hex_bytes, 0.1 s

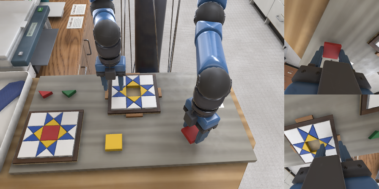R -92 592 523, 0 100 -1, -100 0 -3, 45. L 173 596 341, 0 100 0, -45 0 89, 53. Base. Camera 669, 2 77 63, 100 -2 0

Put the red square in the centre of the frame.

8369037C380883983F2B487592D7FC7FA7F987F790800800800
